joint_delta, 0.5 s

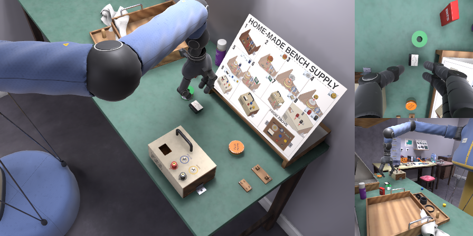R joints 98 26 -114 86 -68 7 127, 870 -136 114, 4 2 -100, 92 39 5, 45, tips 0 -34 177, 15 33 178, -15 33 178. Torso joints 747. Base. Camera 609 -993 1159, 13 58 -80, 98 -22 0

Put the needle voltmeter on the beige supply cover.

R465496495485526473491499i500500500m500500500 B500500501
